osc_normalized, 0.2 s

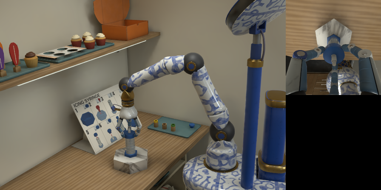R 500 11 175, 0 0 -100, -72 -70 0, 51, tips 0 -33 146, 33 13 146, -24 20 146. Camera -40 1457 940, 29 -89 -35, -96 -29 -4

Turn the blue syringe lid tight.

[0.000, 0.000, 0.000, 0.000, 0.000, 0.000, 0.49, 0.000, -0.110, 0.049, 0.159, 0.031, 0.074, -0.090, 0.118, 0.065]
